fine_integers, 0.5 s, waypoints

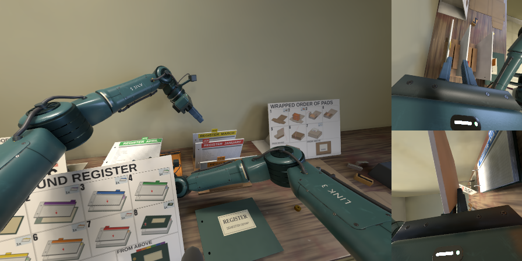R 473 224 122, 45 89 1, 10 -4 -99, 5. L 605 -27 250, 0 -65 -76, -99 -9 8, 24. Base. Camera 119 -2 498, 84 -2 -54, -2 -100 0
47324,22393,12208,-15548,2814,-4550,467,60470,-2690,25042,19010,-16820,6281,2356,0,0,0

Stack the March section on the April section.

48969,30433,5364,-16562,2908,-3415,19,62235,-2310,19695,19054,-16559,7800,2356,9,9,-3
